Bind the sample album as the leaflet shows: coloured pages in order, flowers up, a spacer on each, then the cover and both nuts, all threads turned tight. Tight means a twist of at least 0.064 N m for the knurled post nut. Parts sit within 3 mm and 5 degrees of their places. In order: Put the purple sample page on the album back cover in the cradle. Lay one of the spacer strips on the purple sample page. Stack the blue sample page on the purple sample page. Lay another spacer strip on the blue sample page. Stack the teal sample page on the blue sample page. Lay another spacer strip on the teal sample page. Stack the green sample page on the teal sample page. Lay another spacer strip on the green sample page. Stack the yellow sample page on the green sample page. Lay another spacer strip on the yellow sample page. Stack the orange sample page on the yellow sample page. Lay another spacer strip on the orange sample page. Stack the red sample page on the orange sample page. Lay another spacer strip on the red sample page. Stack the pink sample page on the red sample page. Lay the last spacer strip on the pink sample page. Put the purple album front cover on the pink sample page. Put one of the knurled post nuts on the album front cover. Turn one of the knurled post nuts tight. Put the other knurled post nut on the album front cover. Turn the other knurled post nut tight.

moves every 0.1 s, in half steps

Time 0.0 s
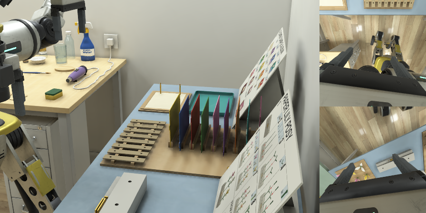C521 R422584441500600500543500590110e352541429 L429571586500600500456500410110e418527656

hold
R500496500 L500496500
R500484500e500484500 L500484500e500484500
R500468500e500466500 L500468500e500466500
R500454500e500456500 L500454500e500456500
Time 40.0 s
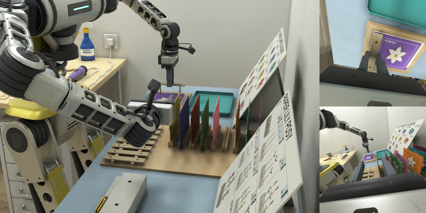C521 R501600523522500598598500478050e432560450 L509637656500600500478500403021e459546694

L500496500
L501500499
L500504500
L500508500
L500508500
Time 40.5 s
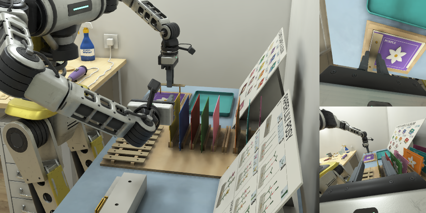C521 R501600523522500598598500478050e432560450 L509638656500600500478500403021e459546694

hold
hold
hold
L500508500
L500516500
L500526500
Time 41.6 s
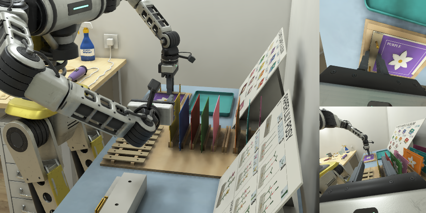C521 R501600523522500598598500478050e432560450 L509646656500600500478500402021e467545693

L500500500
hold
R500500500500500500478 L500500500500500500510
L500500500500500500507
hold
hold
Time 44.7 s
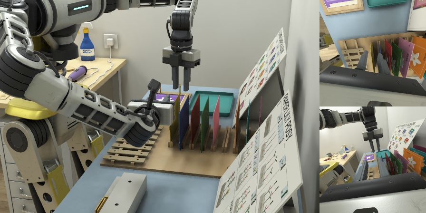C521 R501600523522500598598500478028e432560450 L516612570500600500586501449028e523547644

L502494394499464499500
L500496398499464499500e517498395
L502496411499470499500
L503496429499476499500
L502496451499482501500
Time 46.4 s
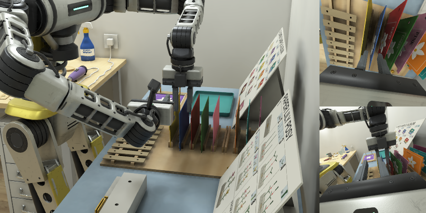C521 R501600523522500598598500478028e432560450 L517620545500600500597500478028e526552615

L500512500
hold
L500500500
hold
L500500500500500500472
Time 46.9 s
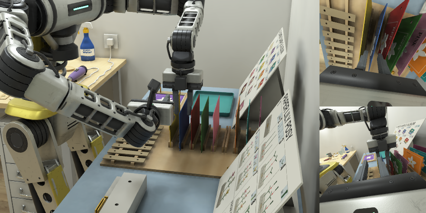C521 R501600523522500598598500478028e432560450 L517622545500600500597500477025e526553615

hold
hold
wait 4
L500492500
L500480500
L500460500
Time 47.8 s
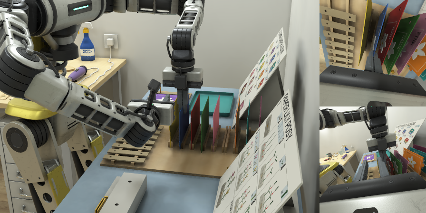C521 R501600523522500598598500478028e432560450 L517620544500600500597500477000e526552615

L500440500
L500420500
L501406501
L500398500
R500500503 L499400507501500501500
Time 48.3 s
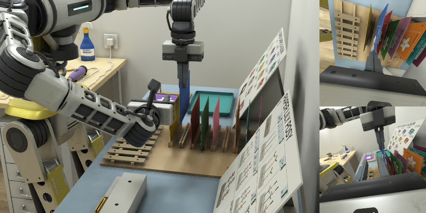C521 R501600523522500598598500478028e432560450 L517598545501600500597499477000e527541616

R503500511 L494426537e497460534
R506500523 L491456571e495472569
R511500545e520500509 L490480592
R514500568e532506516 L488492596
R519500588e538514521 L488498585
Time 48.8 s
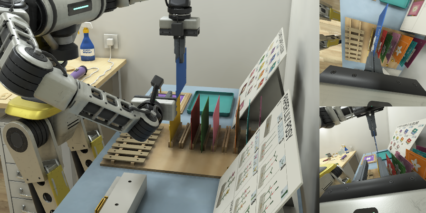C521 R503600532522500598598500478028e436561452 L514586562500600500597500478000e525535634

R522500602e547522530 L490500569
R525502608e554524537 L493500547
R525500605 L497500528
R521500592 L499500513
R517500574
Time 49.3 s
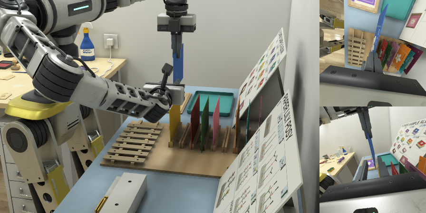C521 R509600559522500598598500478028e449567462 L513586574500600500597500477000e522536645

R512500550 L500500500
R508500531
R506500514
hold
hold
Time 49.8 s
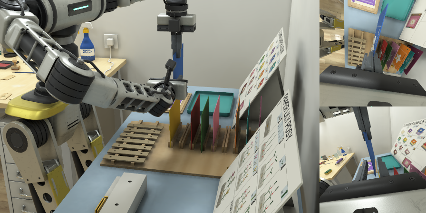C521 R511600567522500598598500478028e453570466 L513586574500600500597500477000e522536645

hold
R500500500500500500472
hold
hold
hold
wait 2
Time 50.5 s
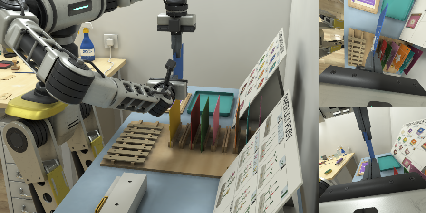C521 R511600567522500598598500478000e453570466 L513586574500600500597500478000e522536645

L500500500500500500540
L500500500500500500540
L500500500500500500540
L500500500500500500529
hold
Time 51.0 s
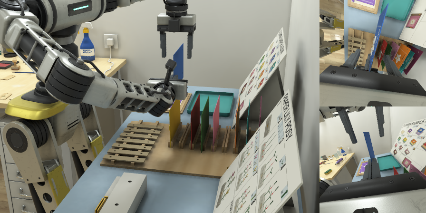C521 R511600567522500598598500478000e453570466 L513586574500600500597500478069e522536645

hold
R497500503500502503500 L501496501
R493500510500502506500 L501486504
R489500523501500510500 L503474514500502500500
R483500537503500517500e510502510 L503464528499508501500
R476502552504502524500e511506514 L503472545499518501500
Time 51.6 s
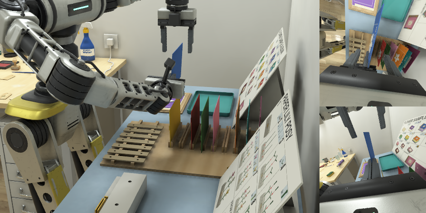C521 R509600571523501597597508477000e454570467 L513581577500600500597500475069e520535649

R469502565506504531500 L503494559500528500500
R464502572505504537500 L503512568500534500500
R463500573505502537500 L502518571500538500500
R464502572505502537500 L501518572501538499500
R466504571505504537500 L501518572503538500500
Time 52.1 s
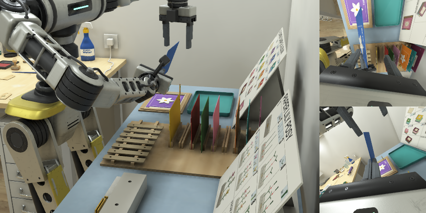C521 R500601590525504597589539476000e457578474 L514583595500600499585500447069e510539666

R470506566505504537500 L502518571501538501500
R476510561505504537500 L502518571500538500500
R486514554504502535500 L502518571500538500500
R491518548504502535500 L501518569500538500500
R496522541505504537500 L502520571500538500500
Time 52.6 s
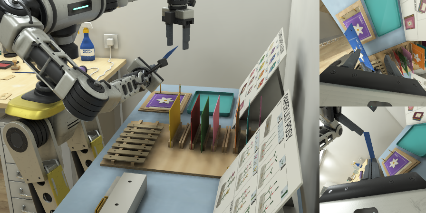C521 R495604606525508596570567476000e458587485 L515588614500600499561500421069e493544682

R498524538505504537500 L502518571501538501500
R501526535505504537500 L501520569503538500500
R504528533505504537500 L498524569501538499500
R507528530505504537500 L494532571500538500500e422510527
R507528530505502537500e506506517 L493536569500538500500e425512521
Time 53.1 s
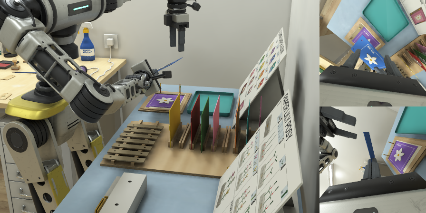C521 R495611615525511596542588478000e459592494 L515594632500600500530500405069e473546691

R510528530504502538500e520490534 L490544569500538500500e426508517
R510528530504502535500e522482537 L484552566500538500500e425502512
R507530530504504535500e522484537 L478558566500538500500
R508530528504504535500e521486535 L477562565501538499500
R507532527504502533500e520484537 L477558559501534499500
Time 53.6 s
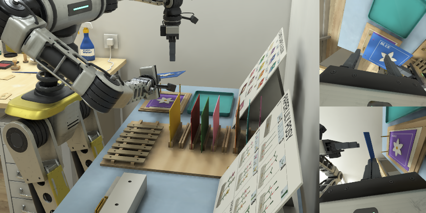C521 R497619623523516596509598482000e465589504 L510609650500600500496500400069e454547694

R506540520504502527500e517486537 L480550551500530500500
R503540511503502517500e511490528 L486538537501522501500
R501532504e504496516 L493524524500514500500
R500518500 L496512513500508500500
R499508499 L497506506
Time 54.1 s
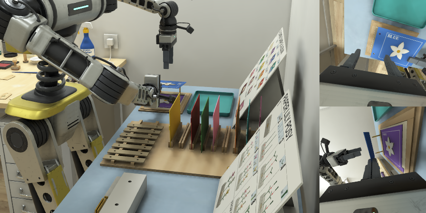C521 R498627626522517596496599484000e468587510 L507618659500600499478499402069e446545694

hold
hold
hold
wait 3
R500504503
R499508504500498500500
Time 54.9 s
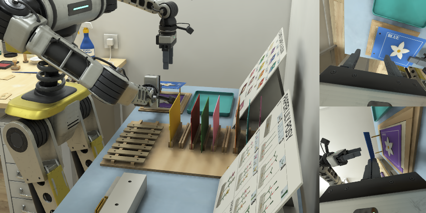C521 R498628626522517596496599484000e467587511 L507618659500600500478500403069e446545694

R497510503
R499510501
R499512499
R499514499
R501510499
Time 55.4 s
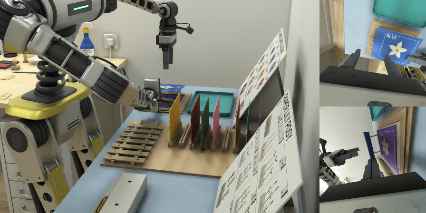C521 R498631626521516596496599484000e468587512 L507618659500600500478500403069e446545694

R503506500
R499504501497500500500
R496502504
R500502503
R504502501499500501500
